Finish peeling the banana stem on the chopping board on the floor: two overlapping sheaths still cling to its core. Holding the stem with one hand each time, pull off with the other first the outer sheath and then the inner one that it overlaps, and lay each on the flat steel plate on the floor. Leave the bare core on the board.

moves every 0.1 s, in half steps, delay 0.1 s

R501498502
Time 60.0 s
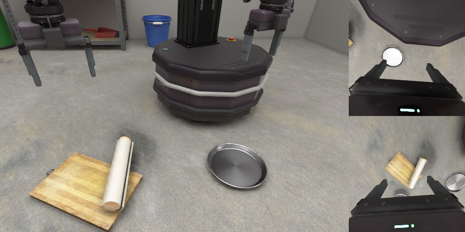C535 R436557361500600500588500548110e443421398 L566554401500600500588500548110e604530476

R506500498500502500500 L499498498496502501500
R513502494499506502500 L500494492492504500500
R513502494 L500496492492504500500e496502507
Le480504516
Le468504520
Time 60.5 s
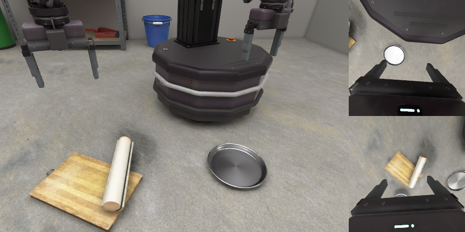C535 R438558360499600500589501546110e442422398 L565553400500600496589502546110e604530476

Le464502519
Le463500517
Le462500513
Le462498511
R511502495499506502460 L498496494492502500460e476498509
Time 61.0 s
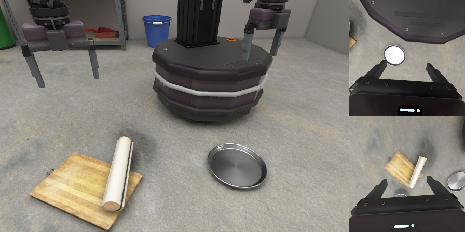C535 R438558360499600500589501546110e442422398 L565553400500600496589502546110e595531481

R529508485498514507460 L496492480480508502460
R544514481498518509460 L495488470470514505460
R551516476497522509500 L494484466466516506500
R551516474497522511460 L494484466466516504461
R551516474497522511469 L494484464466516504500
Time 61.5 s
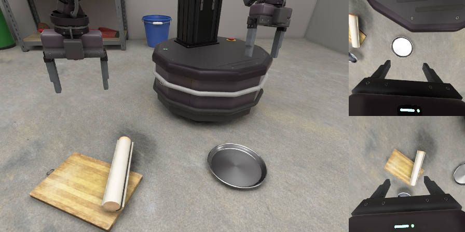C535 R448561355492600498595508532086e441428396 L564551393495596473593514535082e596531485

R553518474497522509500 L492484465464516504500
R553518474497522509500 L492482467464516504500
R548514478497520509500 L494482466466516506500
R540512482498518509500 L492482467464516506500
R530508487498512507500 L490482467464516506500
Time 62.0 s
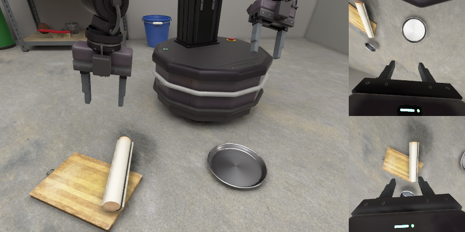C535 R461566348483598498598517512062e437446392 L562546383486582445596526514064e612530486

R515504494499506502500 L492482467466516506500
R505500496 L491482469474514510500
L492484473486514515500
L491484476498514521500e463516503
R501498502 L489486476508514527500e460514478
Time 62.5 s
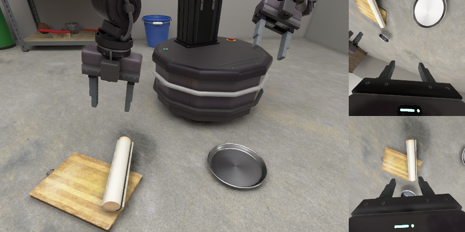C535 R464567347481598498598519507062e437456391 L560542374470566431593536494064e628525483

L489488478515516529500e463510459
L488488481517516530500e468504447
L489486483518516532500e479498444
L489486483517516530500
L489486483517516530500
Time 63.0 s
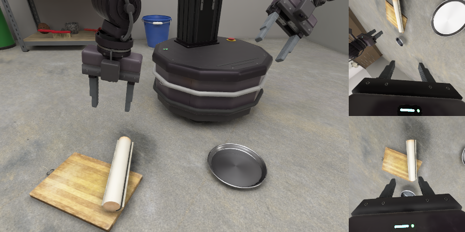C535 R465567347481598499598519508062e437456391 L557538368442561446577562488064e619527473

L489484483517516530500
L489482483517516530500e518476442
L490482480517516530500e535468444
L492484479517514530500e534464446
L492482481515514531500e524466449
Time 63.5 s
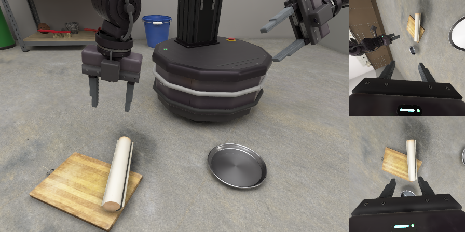C535 R465567347481598499598519508062e437456391 L554534363420548465554584491064e622522457

L494484485514512525500e516470456
L495488489510510518500e508476464
L496490493505506511500e504484478
L499494498502502506500
L500498500
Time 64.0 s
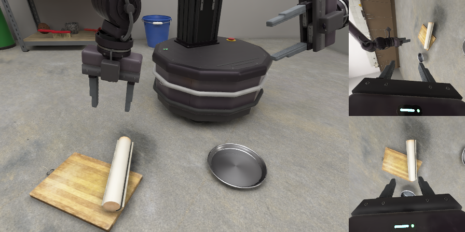C535 R465567347481598499598519508062e437455391 L552531359409535477537593495064e627515447

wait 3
L501498502
R501496502
L501498504
hold
hold
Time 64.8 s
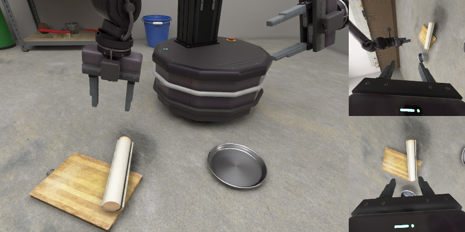C535 R465567347481598499598519508062e437455391 L552531359409535477537593495064e627515447

hold
R500500500 L500500500
R501510502e500518500 L500510500e499510498
R501522502e500530500 L500522500e499524498
R501534502e500542500 L501534502e499536498
R500544500e502550499 L501542502e499540498
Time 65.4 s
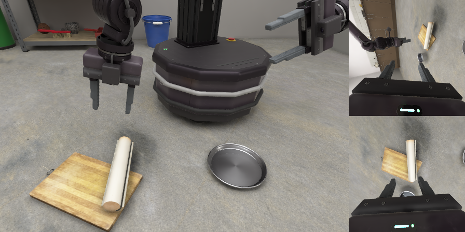C535 R465570347481598498598519508062e437458392 L552534359409535477537593495064e627517447

R500550500e501556498 L501550502e498542501
R499544502e500550500 L501546502e498540501
R500536500e500546500 L500538500e499538498
R500536500e500544500 L500536500e499538498
R500540500e501546498 L501540502e499540498
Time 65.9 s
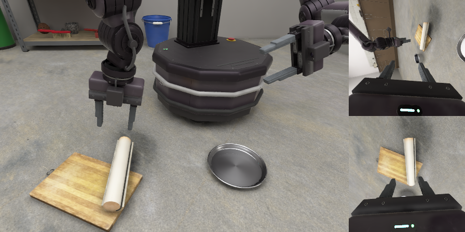C535 R465582347481598499598519508062e437471392 L552547359409535477537593495064e626528447

R499540502e501546498 L501540502e500540500
R499538502e501544498 L501540502e499540498
R500536500e501544498 L500538500e499540498
R500536500e501544498 L500536500e499540498
R500536500e501544498 L500536500e499540498
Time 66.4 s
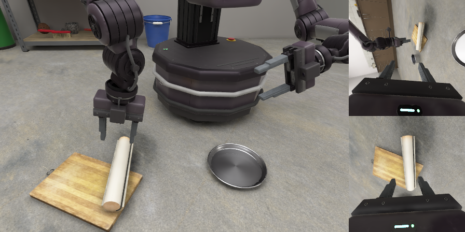C535 R465594347481598499598519508062e437482392 L552558359409535477537593495064e626540447

R501538502e502544499 L501538502e500540500
R500538500e501544498 L501538502e500540500
R500536500e501542498 L501536502e499540498
R499528502e500534500 L500528500e501538498
R501516502e500524500 L500516500e501528498
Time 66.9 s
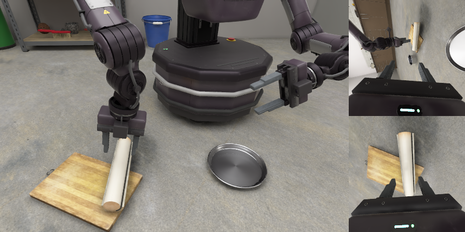C535 R465605347481598499598519508062e437493391 L552569359409535477537593495064e626551447

Re499510498
hold
hold
hold
R498512499501500502491
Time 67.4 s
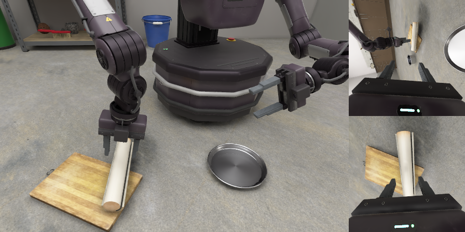C535 R465607347481598499598519508062e437495392 L552571359409535477537593495064e627554447

R494528500
R492548500
R487558500499502502500
R488552501
R492538500
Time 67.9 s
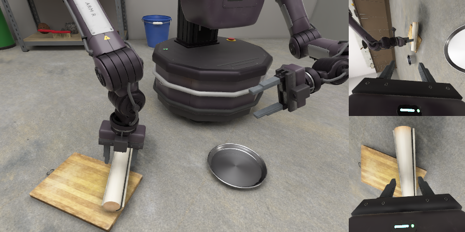C535 R463616347479598499598521507053e437504392 L552571359409535477537593495064e627554447

R496520499
R498508501
hold
hold
R500498500498500501477
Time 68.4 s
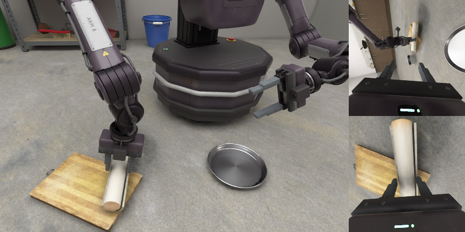C535 R461622347479598499598521507053e438508392 L552571359409535477537593495064e627554447

hold
R500498500500500500500
hold
hold
hold
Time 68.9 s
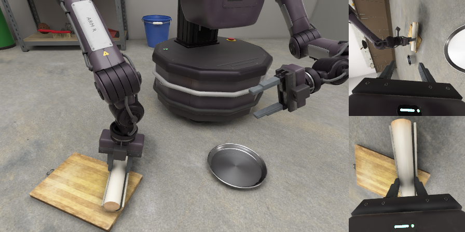C535 R461622347479598499598521507038e438508392 L552571359409535477537593495064e627554447

hold
R500498500500500500491
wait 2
R500486500
R502472499
R504454499499500498500
R510440499498500494500
R523442500498502486500
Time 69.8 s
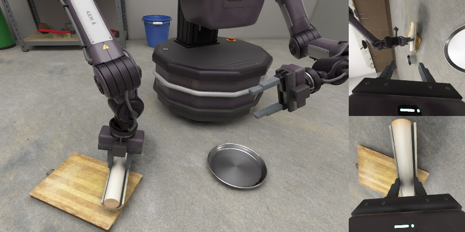C535 R462618347480598499598520506037e437504392 L552571359409535477537593495064e627554447

R538452501500502477500
R549464502500502471500
R557468502500504465500
R561470503499504463500
R563470500497504461500
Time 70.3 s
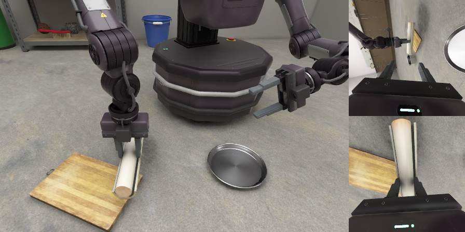C535 R473607347503600498600497504037e437487392 L552571359409535477537593495064e627554447

R563470500497504461500
R561468501499504461500
R560468499499504461500
R563468500497504461500
R563468500497504461500
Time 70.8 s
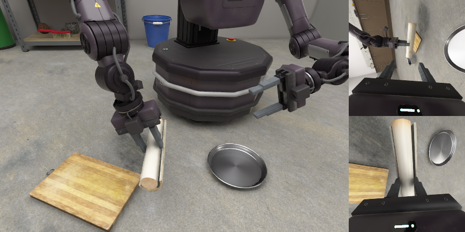C535 R490600347538592497592462500037e437479395 L552571359409535477537593495064e627554447

R561466501499504463500
R559466501499504463500
R559466501497504461500
R558466499497504461500 L498500501
R558464499499504461500 L496502499e506494498
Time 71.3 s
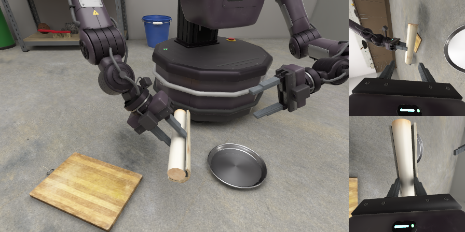C535 R506592348568573493573432498037e436480396 L552571359409535477537593495064e627554447

R558464499499504461500 L489504497e507492496
R557464502497504461500 L482506497e502494493
R555464502497504461500 L474510495
R552464501497502463500 L471510494
R542472500500502471500 L475508495
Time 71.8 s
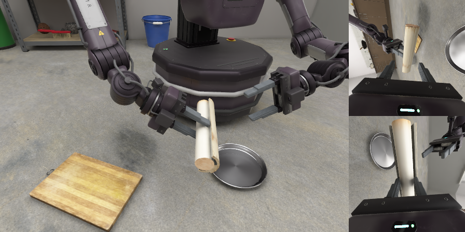C535 R522583348589544489544410496037e435488395 L548573358409535477537593495064e627553446

R529478500500502479500 L482506497
R515486500499502488500
R506492500 L498500501
R502496501499500498500
hold
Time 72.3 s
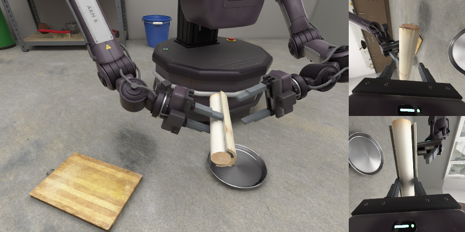C535 R529579348595529488528404496037e435494394 L544575357409535477537593495064e624554445

R500496500499500498500
hold
L498498501
L487502498
L473508493502500499500
L459514489
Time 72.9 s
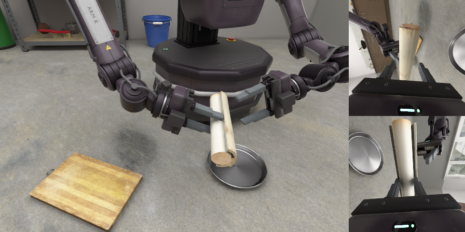C535 R529579348595528488528404496037e435495394 L543575357409535477537593495064e624554444

L452516487
L459514489
L473508493500500500495
L485504498
L494500500
